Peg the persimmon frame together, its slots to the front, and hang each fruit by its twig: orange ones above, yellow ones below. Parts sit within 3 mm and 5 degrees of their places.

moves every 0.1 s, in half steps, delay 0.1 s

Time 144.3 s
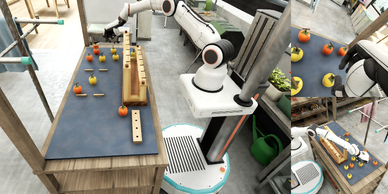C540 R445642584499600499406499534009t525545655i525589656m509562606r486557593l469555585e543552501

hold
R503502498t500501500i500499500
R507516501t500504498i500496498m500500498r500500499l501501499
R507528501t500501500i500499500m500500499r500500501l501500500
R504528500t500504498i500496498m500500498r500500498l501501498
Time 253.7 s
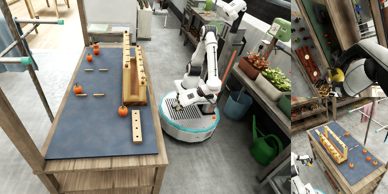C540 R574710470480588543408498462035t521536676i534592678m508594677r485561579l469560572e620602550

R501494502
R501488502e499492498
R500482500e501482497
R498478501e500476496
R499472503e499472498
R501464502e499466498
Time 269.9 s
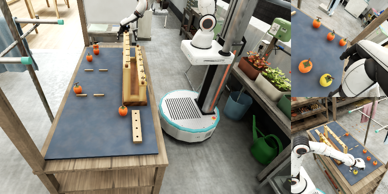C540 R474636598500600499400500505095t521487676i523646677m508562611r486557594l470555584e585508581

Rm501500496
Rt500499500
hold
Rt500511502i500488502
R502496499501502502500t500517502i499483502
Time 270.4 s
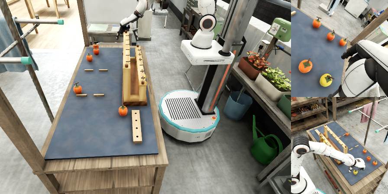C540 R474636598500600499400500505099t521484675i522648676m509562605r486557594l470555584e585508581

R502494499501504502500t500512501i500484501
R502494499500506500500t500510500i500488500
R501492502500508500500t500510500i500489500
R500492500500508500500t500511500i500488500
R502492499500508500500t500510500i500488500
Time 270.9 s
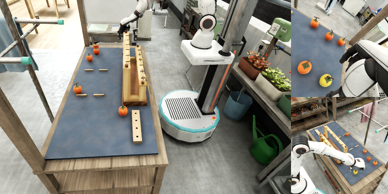C540 R474635598499600499401500511065t522506677i522623678m509562605r486557594l470555584e586508580

R502492499500508500500t500509500i500488494
R503492501500508500500t500509500i500488486
R503494501500510500500t500508497i502488480
R503496501500510500500t500509492i502490485
R502496499502508499500t500510484i502490492
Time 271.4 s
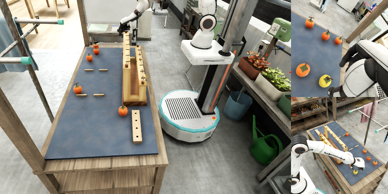C540 R474634598500600498402500520040t522520676i523601660m509562605r486557594l470555584e587507579

R502496499502508499500t500508484i501491498
R502494499500508500500t501505487i501495500
R503496501500508500500t502508492i501495500
R503496501500510500500t502511496i500496500
R502496499500510500500
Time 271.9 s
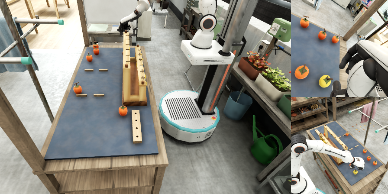C540 R474633598500600499404500527021t523534655i525591657m509561605r486557594l470555584e588507578

R502496499500510500500t501507500
R502498499500510500500t500502500
R502500499501510502500t500501500
R502500499500512500500t500502500
R503502501500514500500t500500499i500498499
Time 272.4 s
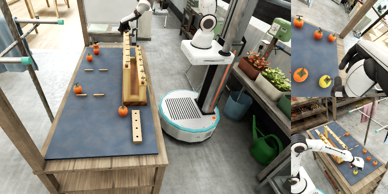C540 R474633598499600499407500537011t524542655i525589657m509561605r486557594l470555584e588507577

R503504501500516500500t500501500i500499500
R503508498502516499500t500501500i500499500
R502510499502516499500t500504499i500497499m500500497r500500498l500501498
R502514499500514500500t500502500i500501500m499500500r500500501l500501500
R502518499500512500500i500501500r500500501l500500501
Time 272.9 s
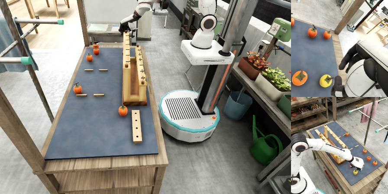C540 R474635598500600499414500550007t524545654i525587656m509561604r486557593l470556583e585508576

R503520501500508500500t500499501r500500501
R503520501
R503518501500502500500
R502512499
R502504499
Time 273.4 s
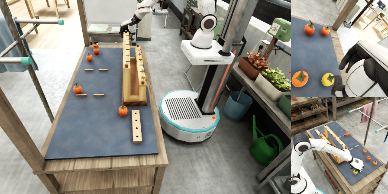C540 R474641598500600499416500555009t524545655i525589656m508561605r486557594l469555585e582509575

R503500501
hold
hold
R503512501501502502500t500501499
R503526501t500504499i500498499m500500499r500500498l501500498
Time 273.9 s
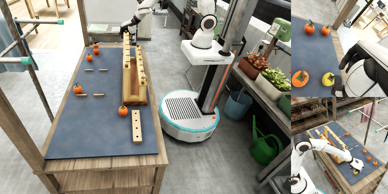C540 R474642598499600499417500555009t524545655i525589656m508561605r486557594l469555585e581510575

R503536501t500502500i500498500m500501500r501500500l501500500
R501532502500502500500t500501500i500499500r500500499
R503518501t500502499i500497499m500500498r500501498l500501498
Rt500499500i500499500m500500501r500500501l500500501
Rt500501500i500498500m500500501r500500501l501500500
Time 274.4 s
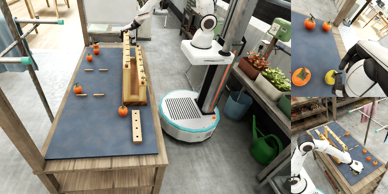C540 R474649598499600499417500556004t524548654i525586656m509561603r486557592l470556583e577512576

Rt500499501i500500501l500500501
Rt500502501i500498501
Rt500504500i500495500
Rt500505500
Rt500504500i501494500
Rt500503500i501495500
Rt500503500i501495500
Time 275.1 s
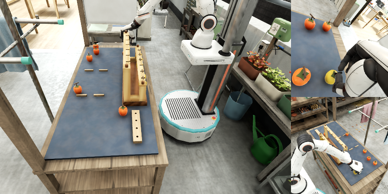C540 R474649598499600499417500556000t525552655i526581657m509562605r486557594l469556584e577512576

Rt500503500i500494500
Rt500504500
Rt500504500
Rt500501499i500498498
Rt500502498i501495497m500500498r500500498l501500498
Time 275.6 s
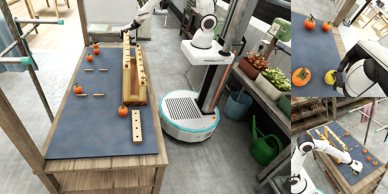C540 R474649598499600499417500556000t524556655i526577658m509562605r486557594l469556584e577512576

Rm500500496r500500496l501500496
Rt501504498i501495497m500500495r500500496
Ri501495497m500500495r500500496l501501496
Rt501505498i501494497m500500496r500500496l501501497
Rt501506497m500500496r500501496l501501497
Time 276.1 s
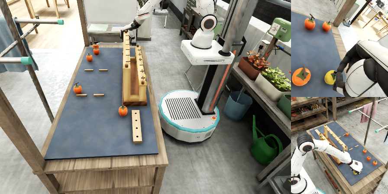C540 R474649598499600499417500556000t525555654i526576657m509562599r486557588l470556579e577512576

Rm500500496r500501496l500501497
R500490500m500500496r500501496l500501497
R500482500m500500496r499501496l500501497
R502474499m500501496r499501497l500501497
R503472501
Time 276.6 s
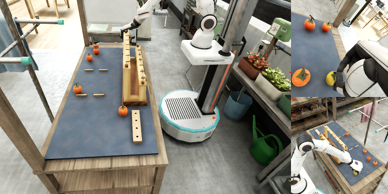C540 R474647598499600499417500556000t524555655i526575657m509562592r486558582l470558574e579511576

R503472501m500501497r500502498l500501498
R501474502
R502482499
Rm500501500r499502499
hold
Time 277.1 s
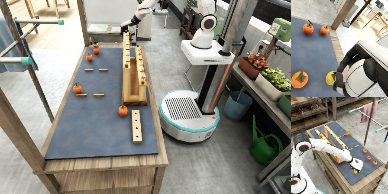C540 R474641598499600499417500556000t524555654i526575657m509563589r486560580l469559572e582509575

R501498502
hold
R503496498
R513492483501496502500
R528484464502492503500
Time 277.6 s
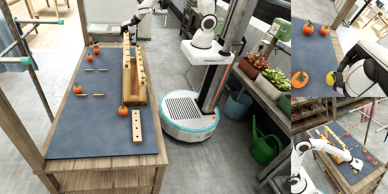C540 R474641597499600499417500556000t524555655i526575657m509564589r485561580l469559572e583509575

R541476442505490504500
R552472425507488501500
R558472416509488495500
R561474417509488488500
R564476418511490480500
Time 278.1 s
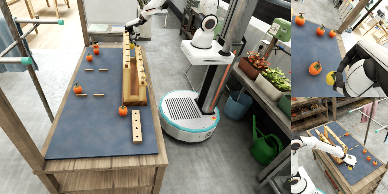C540 R487634579498600506412496547000t524555654i526575657m509564589r485561580l469559572e598503569

R567478419515492473500
R566478414515492473500
R562478414511494478500
R556480408504496486500
R549480403494496497500
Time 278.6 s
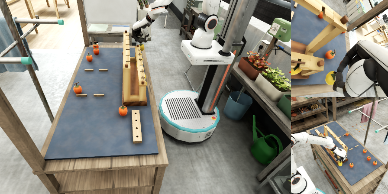C540 R505628557515597519409506542000t524555655i526575657m509564589r485561580l469559572e606502565

R538482405483498507500
R530484403477498516500
R523484402471496514500
R517484401469494506500
R510486400469490499500
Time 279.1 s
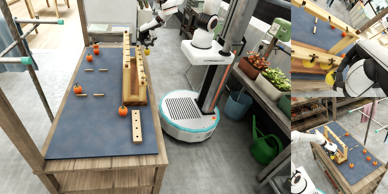C540 R513623529504600503407502538000t524555655i526575657m509564589r485561580l469559572e615500567

R506488398472488495500
R504492397477484497500
R502498393487480501500
R498502395496476505500
R496508396500474509500
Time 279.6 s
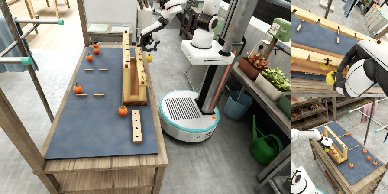C540 R515622500505599487403508523000t524555654i526575657m509564589r485561580l469559572e610501561

R497516414503478510500
R497524433505482509500
R498530460503488505500
R499532482
R499522498
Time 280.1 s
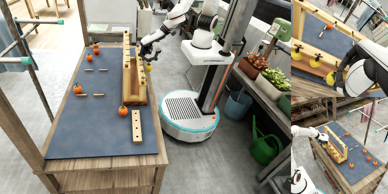C540 R514628482500600493400501507000t524555654i526575657m509564589r485561580l469559572e603504551

R499506503498500501500
R502498503
hold
hold
hold
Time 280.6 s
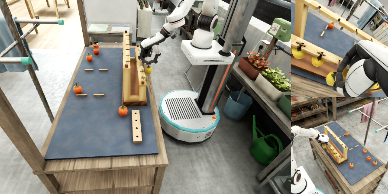C540 R513630482500600492400501507000t524555654i526575657m509564589r485561580l469559572e603504551

R499498503
R498498504
hold
hold
hold
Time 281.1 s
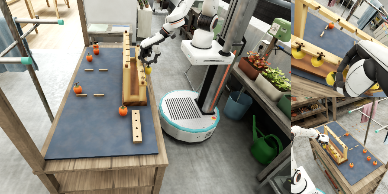C540 R513630482500600492400501507000t524555654i526575657m509564589r485561580l469559572e602504551

R494498501494500501500
R485496502487500501500
R476496502488500500500
R473496501
R475498500
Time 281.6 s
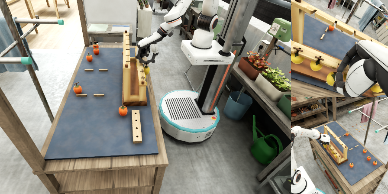C540 R508630481500599485400501506000t524555654i526575657m509564589r485561580l469559572e601505551

R478498501
R477496499
R479498500
R485500502
R492502502
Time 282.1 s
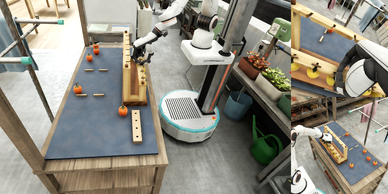C540 R502630481500599486400501506000t524555654i526575657m509564589r485561580l469559572e597506549

R498504501
R501504502
hold
hold
hold
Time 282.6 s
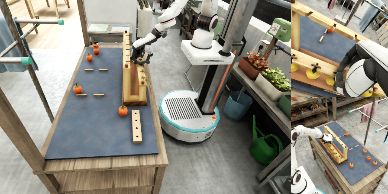C540 R502631481500599485400501506000t524555654i526575657m509564589r485561580l469559572e596507549

hold
Rt501503498i501497498
Rt500499500i500499500
Ri500501500
Rt500498500i500502500
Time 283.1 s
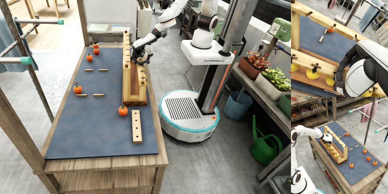C540 R502631481500599485400501506000t525554654i526575657m509564589r485561580l469559572e597507549

Rt500497500i499504500m500500501r500500501l500500501
Rt500492500i499510500m500501505r500500504l500499502
Rt500490500i499511499m500497510r500499506l501497507
Rt500494500m500499506r500498505l501498505
Ri499504500m500498510r501495506l501498507
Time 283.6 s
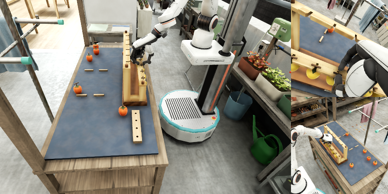C540 R502631481500599485400501506008t524545654i525587656m509562597r486560585l469557578e597506549

Rr500496506l501499506
Rm500500503l501499506
Rm499501503r500500503l500500503
R505490504r500501502l500500501
R512476505r500501502
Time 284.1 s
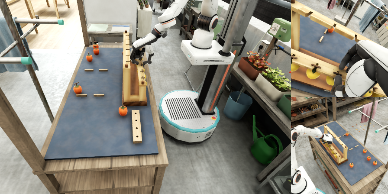C540 R502630481500599485400501506009t524545654i525589657m509562605r486556592l469556584e597506549

R524462505m500500501l501500500
R534456508503498501500
R530446520508494502500
R508434535516488505500
R481428548519490505500
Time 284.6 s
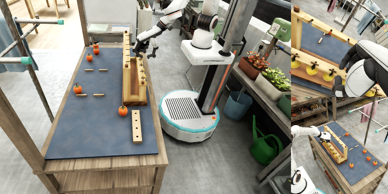C540 R508618485498600491400498502009t524545655i525589657m509562605r486557593l470556584e606502557

R459428558519496505500
R442438565519504505500
R428450568516512505500
R419464569514520504500
R414470567511524503500
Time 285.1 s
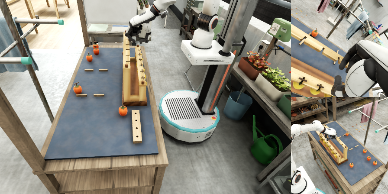C540 R491602503494600507401493508009t524545655i525589657m509562605r486557593l470556584e605502559

R413480565507526505500
R411486566506526506500
R412494568501526506500
R414500572498526508500
R418512574494524510500
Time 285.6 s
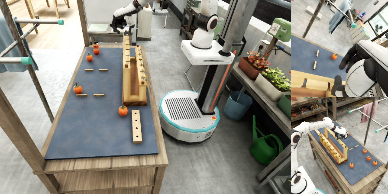C540 R467599521493599510406491531009t524545655i525589657m509562605r486557593l470556584e591507555

R421524575489522513500
R426536576486522512500
R429542577486524512500
R431544576490526510500
R431546578494530506500
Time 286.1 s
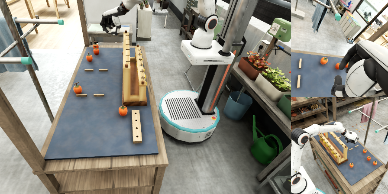C540 R446609540487599501416488552009t524545655i525589657m509562605r486557593l470556584e577513556

R431548578498532504500
R433550577501530502500
R435550576503526498500
R433550577502518495500
R433554577499510494500
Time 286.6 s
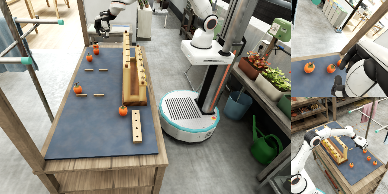C540 R427622561491600503430491571009t524545655i525589657m509562605r486557593l470556584e556529558

R435554576498504492500
R439554571498500492500
R446552563496496493500
R462550547496494498500
R478544526498496501500
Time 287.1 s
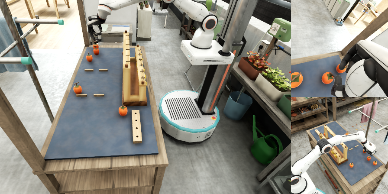C540 R413637578500600500429500571009t524545654i525589657m509562605r486557593l470556584e541551565

R493530508
R498512501
hold
R503500501500500500500
R503500501
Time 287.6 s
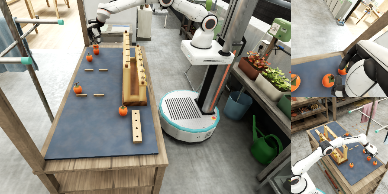C540 R411641579499600500429500570009t524545655i525589657m509562605r486557593l470556584e540554566

hold
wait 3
R503498498
hold
hold
hold
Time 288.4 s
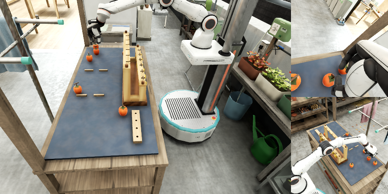C540 R411641578499600500429500570009t524545655i525589657m509562605r486557593l470556584e540554566

R505514504500502500500t500501500i500498499
R507530505500506500500t500503499i501496498m500500498r500500498l500500498
R506536503t500501500i500498499m500501500r500500501l500499500
R503526501t500502499i500497499m500500499r500500499l500500499
R503514501t500504499i500496499m500500496r500501496l501501497
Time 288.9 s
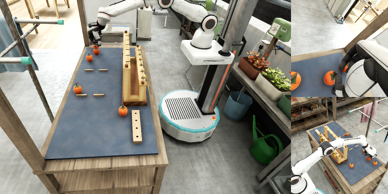C540 R412648579499600500431500572006t525547654i525587656m509562604r486557593l470555584e539556565

Rt501505498i501495498r500500496l501501496
Rt500499501i500500501m500500502r500500502l500500502
Rm500500503r500500503l500500503
Rt500499502i500500502m500500505r500500504l500499503
Rt500504501i500496501
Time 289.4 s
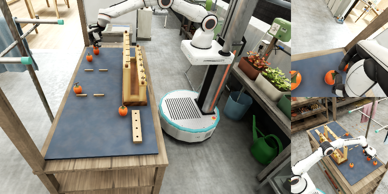C540 R412649579499600500431500572004t525548655i525586657m509561604r486557593l470556584e539556565

Rt500505500i501495500r500500501
Rt500505500i501494500
Rt500504500i501494500m500501500
Ri500495500
Rt500503500i500495500
